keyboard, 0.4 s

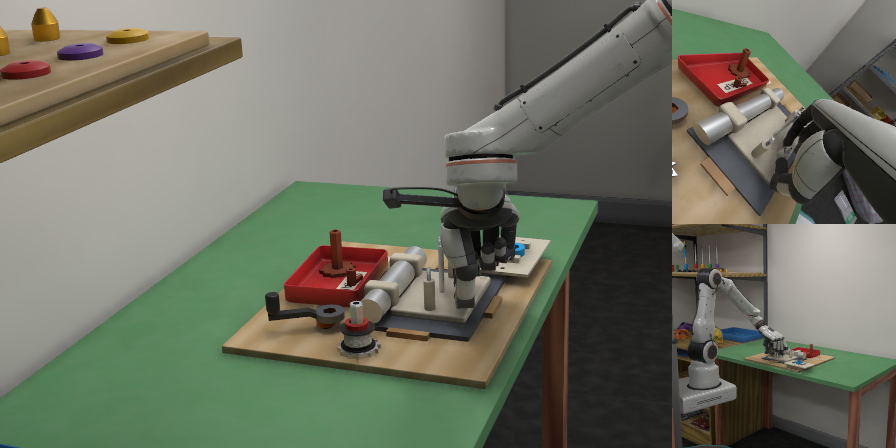R 145 621 1372, 0 100 4, 8 -4 100, 12, tips 24 43 154, 25 90 156, 9 61 101, -14 57 89, -31 56 80. Base. Camera 659, -2 34 94, 100 6 0

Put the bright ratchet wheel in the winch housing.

> r17 x1 middle 1 -1 1 ring 1 0 5 little 1 0 2
